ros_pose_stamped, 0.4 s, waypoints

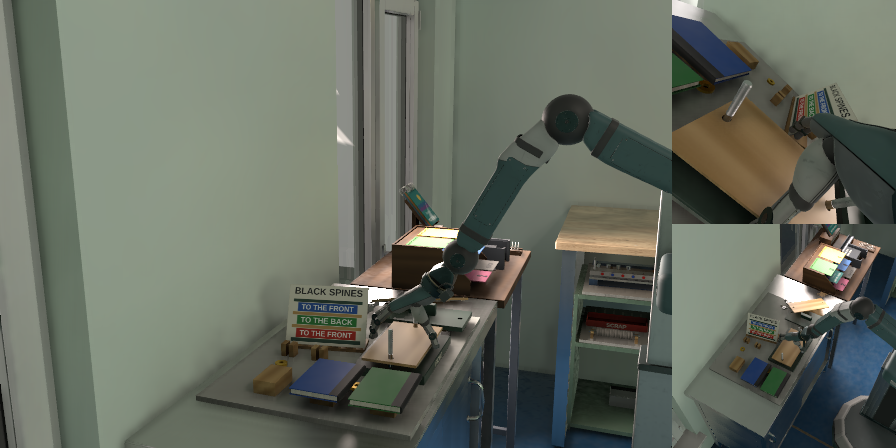R 135 -612 52, 2 -3 -100, 7 -100 3, 96, tips 15 -25 115, 21 119 116, 4 119 118. Base. Camera 1544 -92 667, -88 -43 -22, -43 90 -2
pose: {position: {x: 0.1355, y: -0.6121, z: 0.0519}, orientation: {x: 0.999, y: 0.036, z: 0.010, w: 0.015}}
gripper: {position: 0.0960}
thumb: {thumb_x: 0.0150, thumb_y: -0.0253, thumb_z: 0.1154}
index: {index_x: 0.0210, index_y: 0.1193, index_z: 0.1156}
middle: {middle_x: 0.0043, middle_y: 0.1185, middle_z: 0.1180}
base: {forward: 0.0000, left: 0.0000, turn_left: 0.000}

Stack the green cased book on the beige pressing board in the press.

pose: {position: {x: 0.1351, y: -0.6121, z: 0.1299}, orientation: {x: 0.999, y: 0.035, z: 0.009, w: 0.015}}
thumb: {thumb_x: 0.0154, thumb_y: -0.0253, thumb_z: 0.1155}
index: {index_x: 0.0211, index_y: 0.1186, index_z: 0.1162}
middle: {middle_x: 0.0044, middle_y: 0.1186, middle_z: 0.1179}
